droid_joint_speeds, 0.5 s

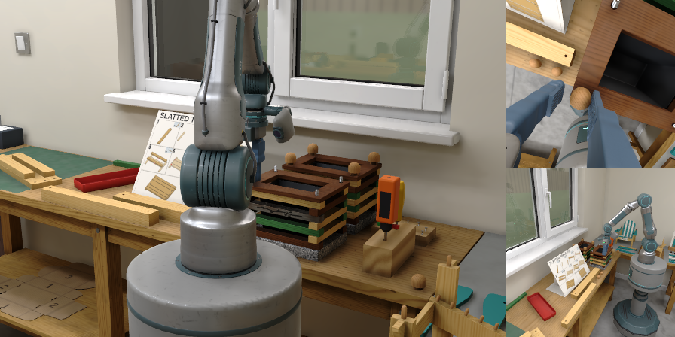R joints -2 12 126 0 43 -161, 433 15 187, -1 0 -100, -28 -96 1, 44. Torso joints 133. Base. Camera -1130 -325 647, 94 21 -27, 22 -98 0

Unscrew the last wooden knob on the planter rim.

[0.01, -0.02, 0.04, 0.01, -0.02, 0.64, 0.52, 0.000, 0.000, 0.000, 0.000]
